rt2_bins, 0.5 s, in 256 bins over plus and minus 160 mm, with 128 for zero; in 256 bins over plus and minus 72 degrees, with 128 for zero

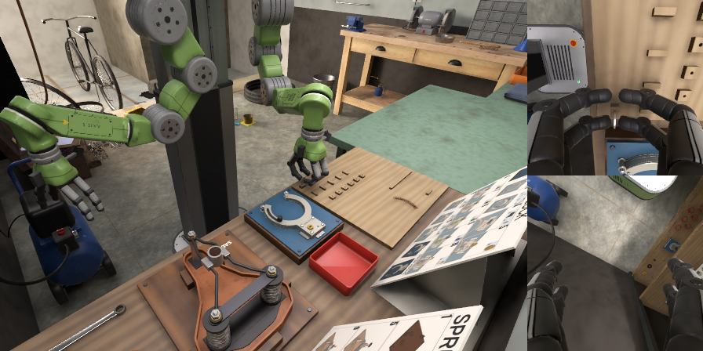R 69 -525 845, 0 0 -100, 87 50 0, 126, tips 18 -74 147, 18 74 147, -18 74 147, -18 -74 147. L 405 40 831, 0 0 -100, 100 -1 0, 7, tips 19 11 130, 18 -12 131, -18 -12 131, -18 12 131. Base. Camera 838 -564 1365, -59 57 -58, 69 72 1

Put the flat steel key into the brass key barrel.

0 128 128 128 128 128 128 0 128 128 128 128 128 128 128 128 128 128 128 128 128 128 128 128 128 128 254 128 125 128 128 132 128 128 131 128 128 125 128 128 128 128
